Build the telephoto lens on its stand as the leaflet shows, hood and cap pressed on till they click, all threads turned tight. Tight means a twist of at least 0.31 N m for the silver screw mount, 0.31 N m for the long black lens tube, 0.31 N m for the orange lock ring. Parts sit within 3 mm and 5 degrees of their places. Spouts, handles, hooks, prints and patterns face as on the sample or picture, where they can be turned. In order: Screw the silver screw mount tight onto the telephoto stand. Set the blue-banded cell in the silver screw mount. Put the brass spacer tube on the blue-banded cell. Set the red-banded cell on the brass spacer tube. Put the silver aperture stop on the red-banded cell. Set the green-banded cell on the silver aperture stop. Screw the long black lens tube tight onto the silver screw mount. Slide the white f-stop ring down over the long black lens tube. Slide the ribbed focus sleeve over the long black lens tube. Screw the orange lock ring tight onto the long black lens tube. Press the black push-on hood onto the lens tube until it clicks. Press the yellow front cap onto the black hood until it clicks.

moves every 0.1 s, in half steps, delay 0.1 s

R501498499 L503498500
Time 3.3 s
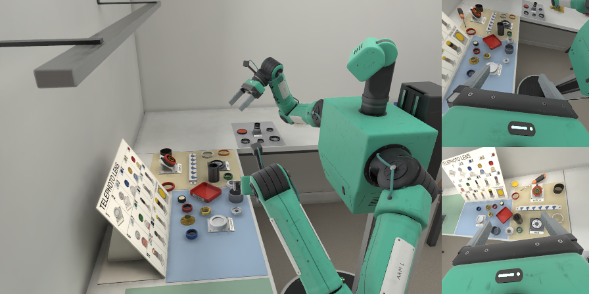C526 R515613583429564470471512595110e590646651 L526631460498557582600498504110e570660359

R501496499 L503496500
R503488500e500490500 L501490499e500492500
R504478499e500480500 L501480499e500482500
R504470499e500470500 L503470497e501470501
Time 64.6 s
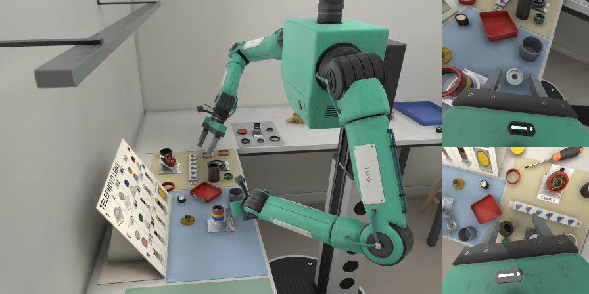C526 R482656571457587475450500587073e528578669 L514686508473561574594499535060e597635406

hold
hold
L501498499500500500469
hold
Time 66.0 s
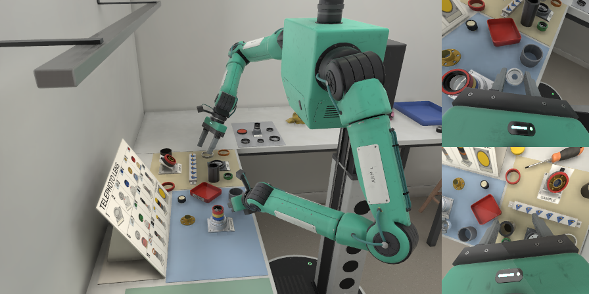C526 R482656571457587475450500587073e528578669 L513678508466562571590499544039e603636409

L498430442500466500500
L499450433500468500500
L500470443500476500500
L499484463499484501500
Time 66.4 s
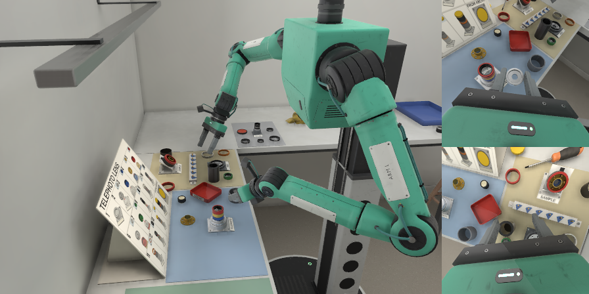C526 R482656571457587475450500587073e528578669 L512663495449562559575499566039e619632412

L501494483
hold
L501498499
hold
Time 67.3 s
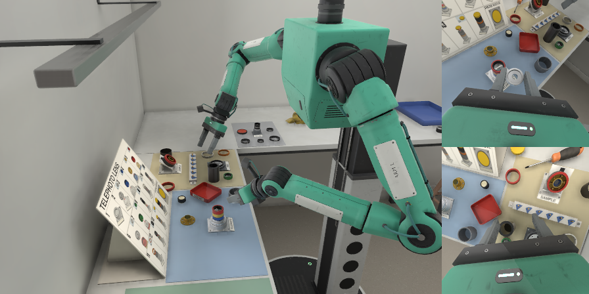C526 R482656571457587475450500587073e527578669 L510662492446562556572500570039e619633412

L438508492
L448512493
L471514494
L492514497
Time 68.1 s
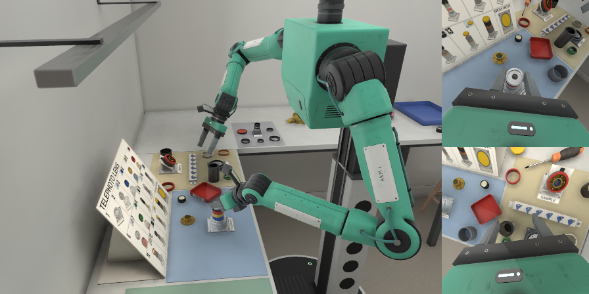C526 R482656571457587475450500587073e528578669 L496667490445562556572500570039e607637413

L501508499
L503506500
L503504500
hold
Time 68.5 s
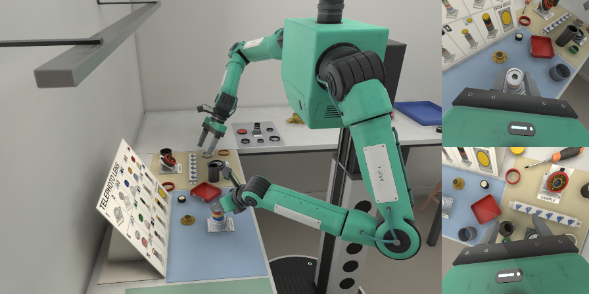C526 R482656571457587475450500587073e528578669 L496669490445562557572500570039e607637413

hold
L501500499501500499517
hold
L501498499500500500500
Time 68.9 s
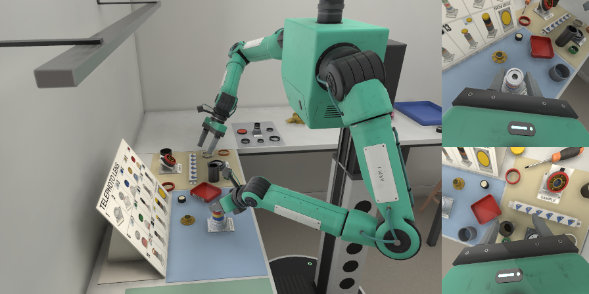C526 R482656571457587475450500587073e527578669 L496669490446562557572499570055e607637413

hold
hold
L503498500
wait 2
R513506499498498504500 L509488492500498500500
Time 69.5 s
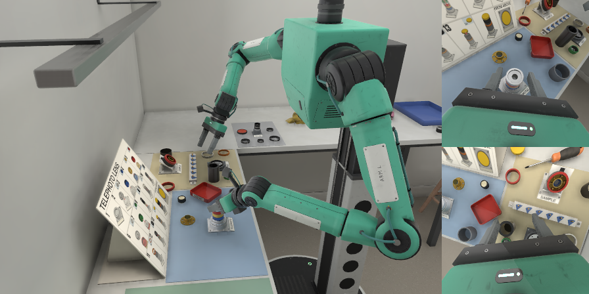C526 R482656571457587475450500587073e528578669 L496669491446562557572499570056e607637413

R523512498495494507500 L513478485500494500500
R524510497495494507500 L513480485
R517506498497496506500e525518507 L508488488501496501500
R511506498498498504500e532528506 L503490486
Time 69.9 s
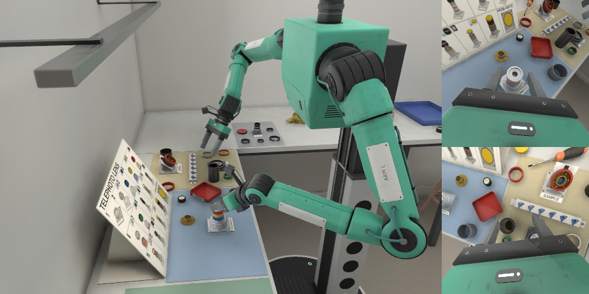C526 R486658570454584472447500585073e530579670 L498666488444562555570499572056e610636412

R513508499498498504500e535530506 L503492486500498500500
R513506491496496504500e544540503 L505492487499498501500
R515504487496496504500e559558500 L506492489
R514504495496498504500e574562498 L505488487500498500500
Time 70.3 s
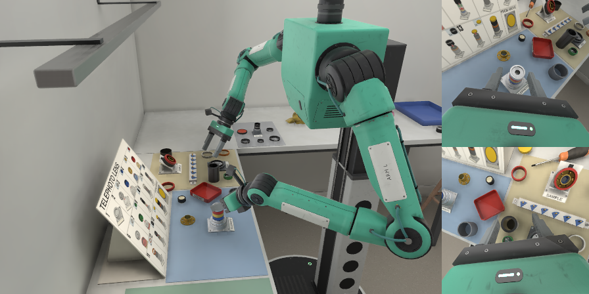C526 R488660569453582469445500584073e538585671 L498664485443561554569500573056e611635411

R512508508498500504500e581556499 L505490487500496500500
R513506505498498504500e578552494 L505492487
R513504496497496506500e573552488 L505492487501496501500
R512506495497498506500e573552482 L505492487
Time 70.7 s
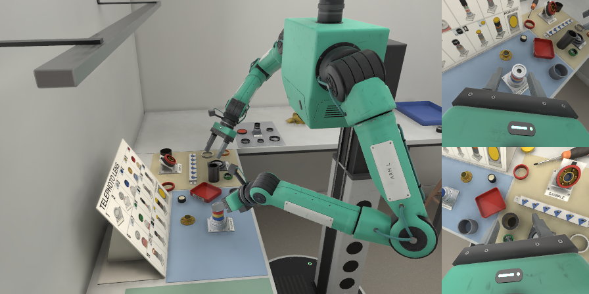C526 R491661569451580466443500582073e558600670 L499662483441561553567499575056e613633410

R513508505498500504487e580548481 L503490486500498500500
R524514508495498507500e603546476 L503488473500496500500
R535522503494494511500e629550466 L501488456501492501500
R544526501494492514500e633542459 L501488448501490501500
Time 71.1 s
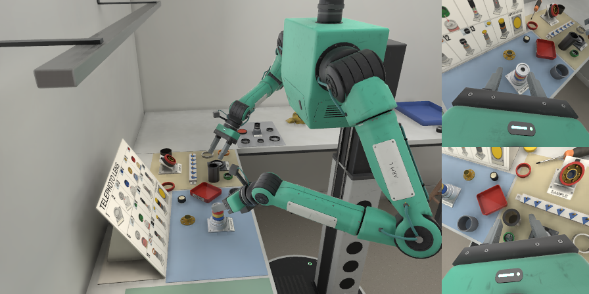C526 R494664570449578463442501581060e572607666 L499660478440561552565499576056e614632408

R547528501491492514500e618522466 L498488445501490501514
R551536499488490516500e604500475 L493488428501486501500e514468465
R558544498485488519500e593486480 L487488406501482501500
R550540498486490518500e570486485 L485490392500482503500
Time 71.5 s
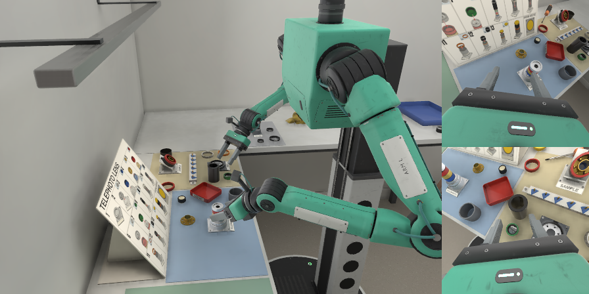C526 R504671570444569453436500576060e597612660 L498658464435560547558499582070e618626402

R534530499491492511500e542494489 L485490389500480503500
R516516499495496507500 L484490390501480501500
L484490390501480501500
R500500500 L485490397500482503500
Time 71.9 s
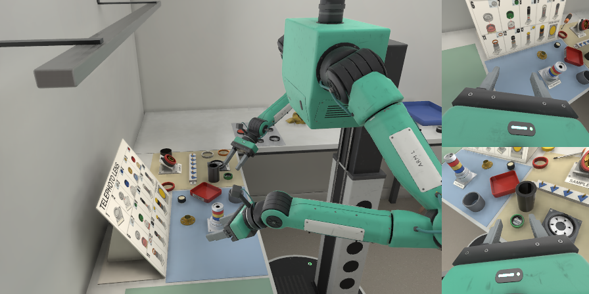C526 R510677570441561447432499573060e607610657 L495656441428559538546499589070e621616393

L487492406500482503500
L491492427499486501500
L494494452500490500500
L497496476
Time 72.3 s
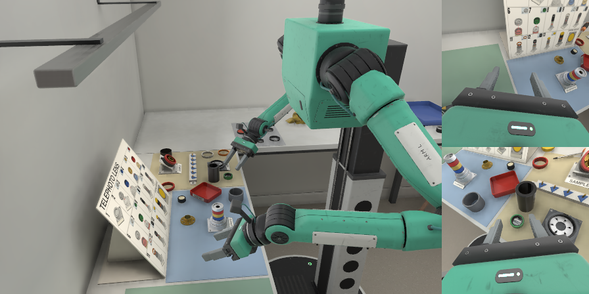C526 R510677570441561447432499573060e607610657 L492655423424558529536499593070e623610388

hold
hold
hold
hold
hold
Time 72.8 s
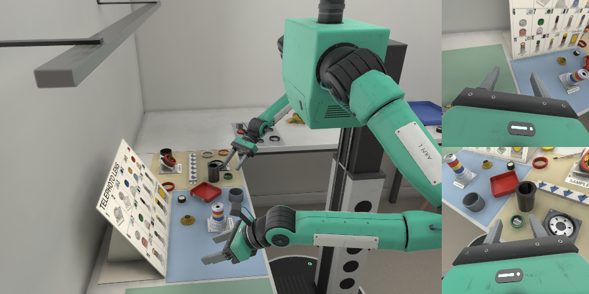C526 R510677570442561447432499573060e607610657 L492655421424558529534499594070e623609387

R500500500 L501500501
R499500501 L501500504
hold
L501498501
hold
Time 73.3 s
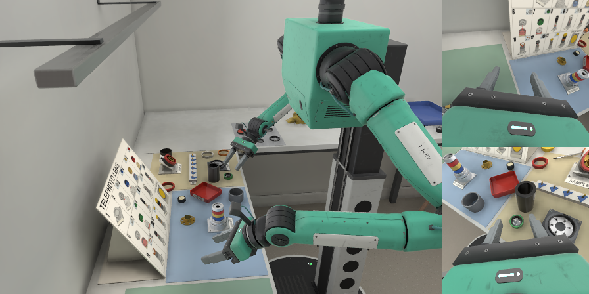C526 R509677570442561447432499573060e607611657 L492655421424558529534499594070e623610388

hold
R499508496
R493522493e502524479
R486534488e503536468
R484540485e500540462
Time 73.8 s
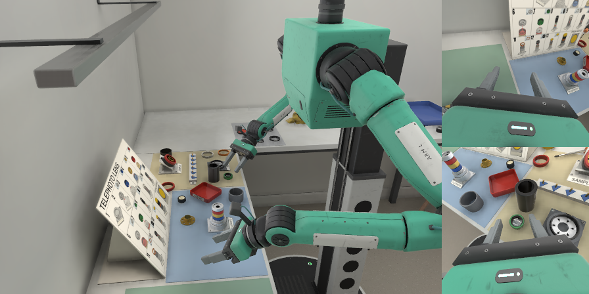C526 R508681568442561447432499573060e607615653 L492655421424558529534499594070e624610388

R488534487501500499500e499532469
R490522492e501522477
R497510497e502510487
Re502504496
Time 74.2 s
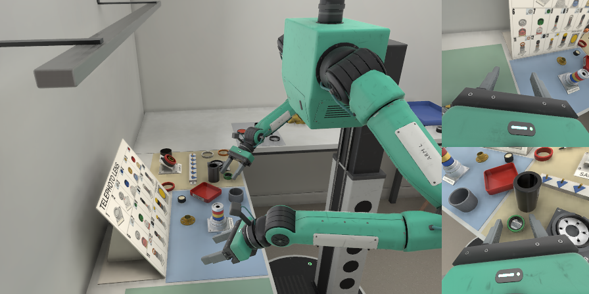C526 R506686566442562447432499573060e607619649 L492655421424558529534499594070e624610388

R501500501
R501500501500500500469
hold
hold
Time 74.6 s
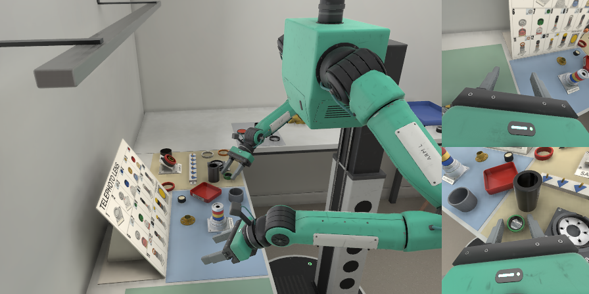C526 R506687566442562447432499573041e607620648 L492655421424558529534499594070e624610388

R500498500
hold
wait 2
R501488501500498500500
R503476497500494500500e501492507
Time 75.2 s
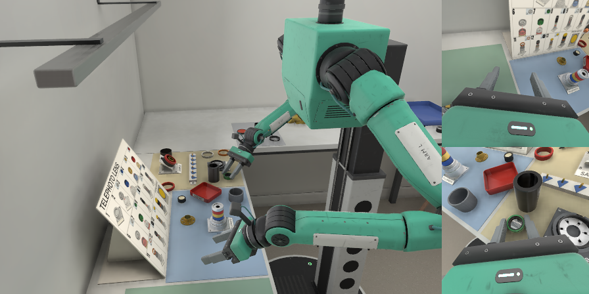C526 R506686566442562447432499573039e607620648 L492655421424558529534499594070e624610388

R511462485500490500500e510496499
R519452464499486501500e516502488
R531452436500482500500
R536456415500478500500
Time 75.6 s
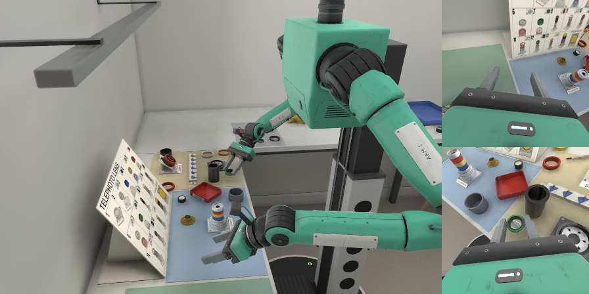C526 R508678561447562442426499567039e609619648 L492655421424558529534499594070e624610388

R527458402500476500500
R512460400499474499500
R495460399499474499500
R482460400500476500500
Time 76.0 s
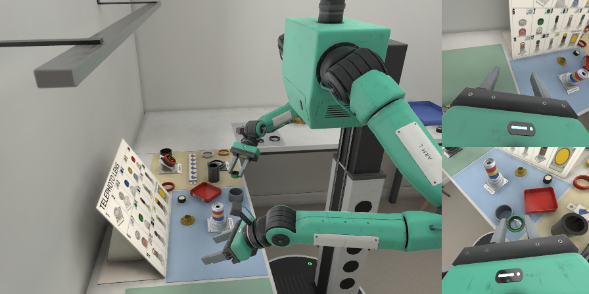C526 R513670541458562434415499553039e606627641 L492655421424558529534499594070e624610388

R472460404500476500500
R467460405500474500500
R466460406499474499500
R466464409499476499500
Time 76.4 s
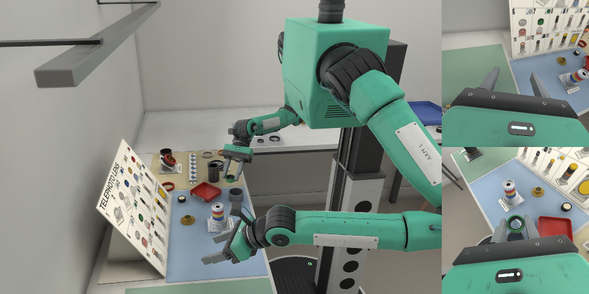C526 R506662520470563428407499537039e588639629 L492655421424558529534499594070e623610388

R469474412500478500500e395528441
R473484419499480501500e399516452
R484498444499484501500
R494512470500490500500
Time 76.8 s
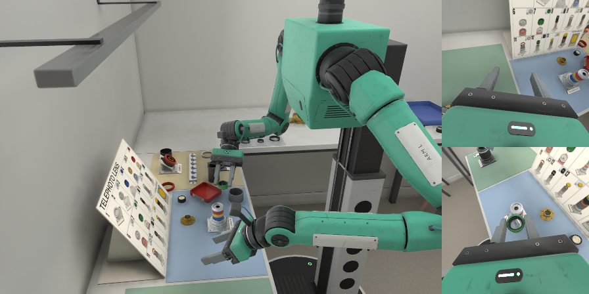C526 R500657501482563424403499523039e566646616 L492655421424558529534499594070e624610388

R500512492500496500500
hold
R503498503
R501498501
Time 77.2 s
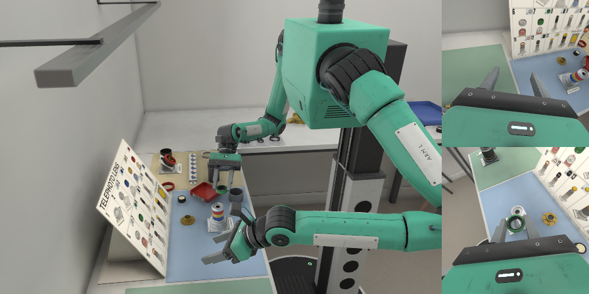C526 R499659499484563424402499520039e562646614 L492655421424558529534499594070e624610388

R500498500
R499498493
R496500484
R492502467
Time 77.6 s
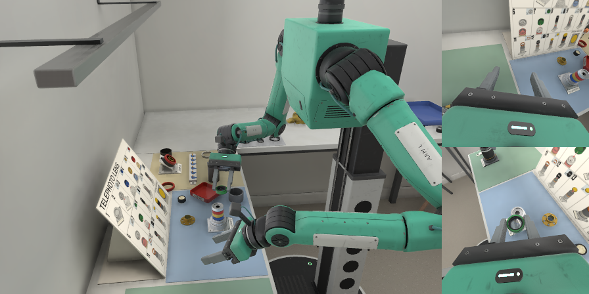C526 R499659498484563424402499520039e561646613 L492655421424558529534499594070e624610388

R488504457
R486508456
R489514464
R495516480
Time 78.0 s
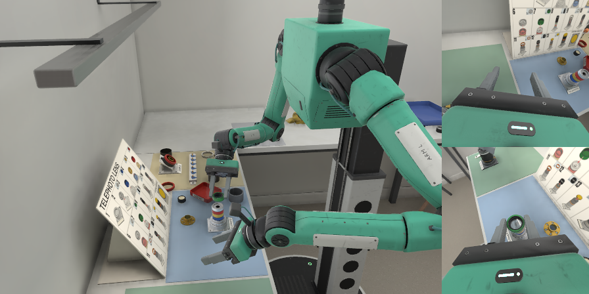C526 R496661489484563424402499520039e558648605 L492655421424558529534499594070e624610388

R500512494500500500500
R503510503
R503508503
R503508503
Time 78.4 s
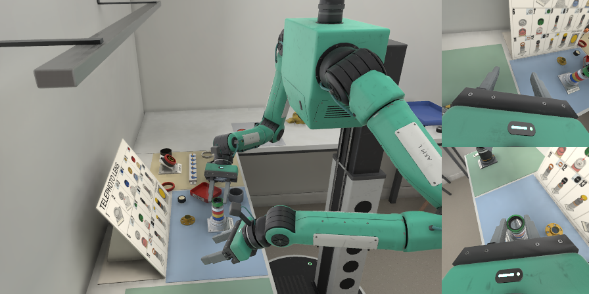C526 R496664487484563424402499520039e558648602 L492655421424558529534499594070e624610388

R501508501
R501508501
R501506501
hold
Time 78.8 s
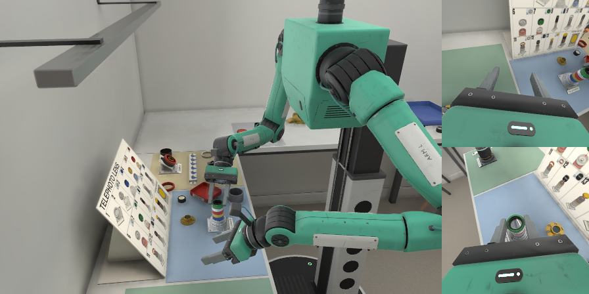C526 R495666487484563424402499520039e558648603 L492655421424558529534499594070e624610388

R503500503
hold
hold
R501500501500500500517
hold
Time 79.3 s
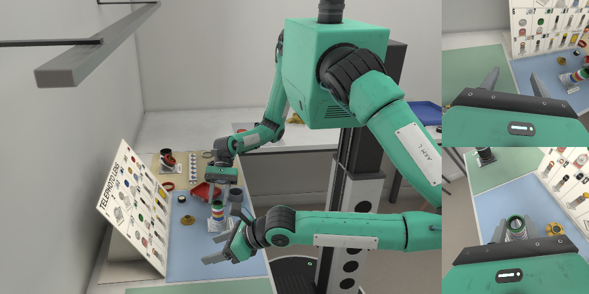C526 R495666487484563424402499520039e558648603 L492655421424558529534499594070e624610388

hold
R501496501
hold
hold
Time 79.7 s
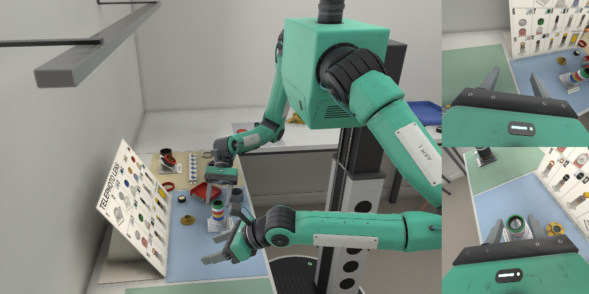C526 R495667487484563424402499520056e558648603 L492655421424558529534499594070e624610388

hold
hold
R503498503
hold
hold
R503498503
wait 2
R504490510504496499500
R506482522509494498500
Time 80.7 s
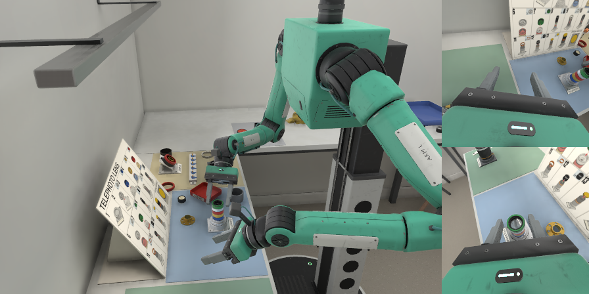C526 R496666487484563424402499520056e558648603 L492655421424558529534499594070e624610388

R507472540514488498500
R507468558521484497500
R506472575526480498500
R503484586528478498500
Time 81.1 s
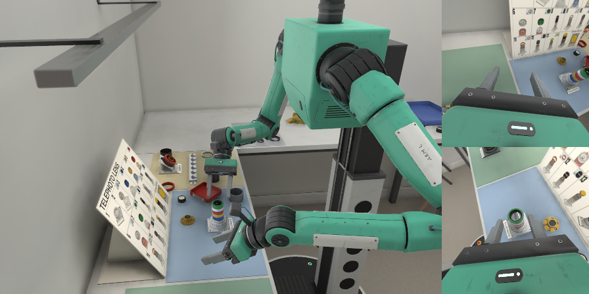C526 R497661495491571430401499512056e552646608 L492655421424558529534499594070e624610388

R499494593530476500500e452468552
R497500595530476500515e459466551
R496504596530478500500e462464551
R496506596530478503500e464462552
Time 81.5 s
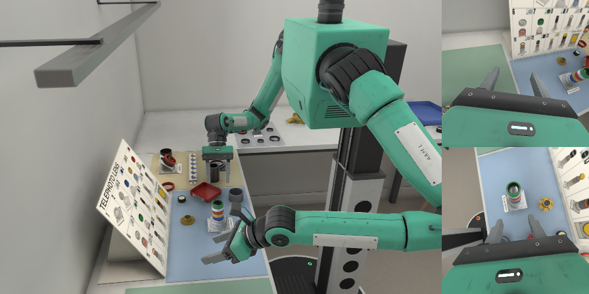C526 R497660513502584446400499495064e542639619 L492655421424558529534499594070e624609388

R493506596528478504500e469462552
R493506596529478506500e475462550
R493506596529478506500e478460547
R493506596529478506500e482460549
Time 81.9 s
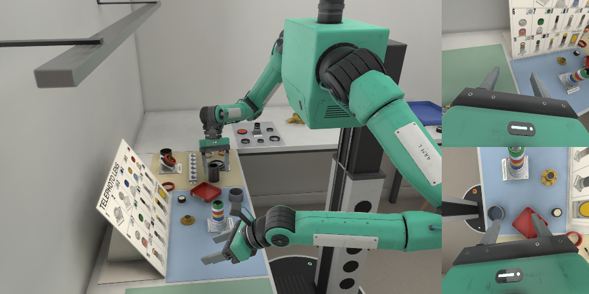C526 R495661536506595468403499478071e535629633 L492655421424558529534499594070e624609388

R490508596528478507500e488460549
R491510594528478510500e495462548
R490514587526478511500
R494520576522480510500
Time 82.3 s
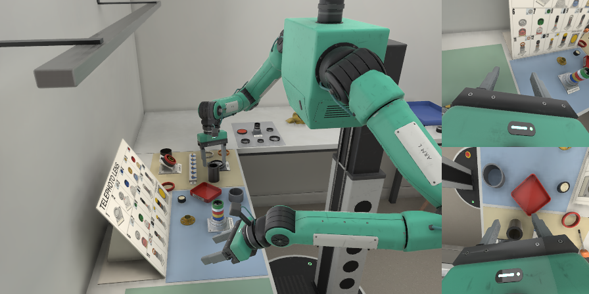C526 R493663556504599489407500462071e534621644 L492655421424558529534499594070e624609388

R495522554515486508500
R499520531511492506500
R501512513
hold
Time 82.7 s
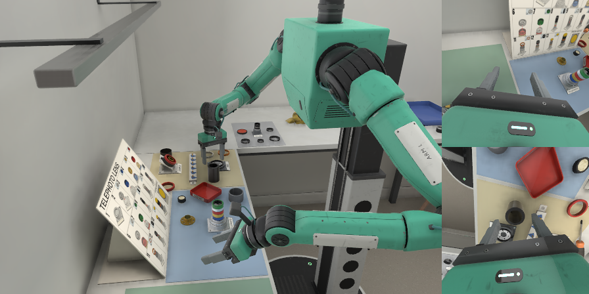C526 R492667565500600499411499454071e535618647 L492655421424558529534499594070e624609388

hold
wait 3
R501500499
hold
hold
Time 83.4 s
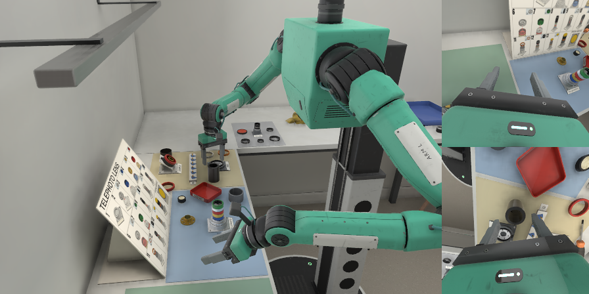C526 R492668565500600500411500454071e535618647 L492655421424558529534499594070e624609388

hold
R501506501
R501518501
R503534500
R503544500
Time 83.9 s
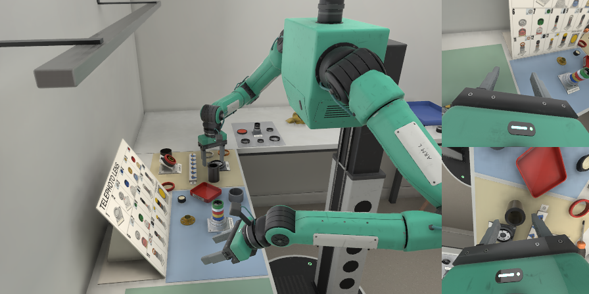C526 R491670565500600500411500454071e535619647 L492655421424558529534499594070e624609388

R503540500
R501530501500498500500
R501520501
R503514500
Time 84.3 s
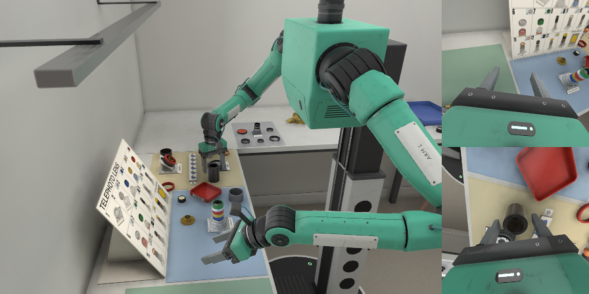C526 R492678565500600500412500453071e537620646 L492655421424558529534499594070e624609388

hold
hold
R501498501500500500468
hold
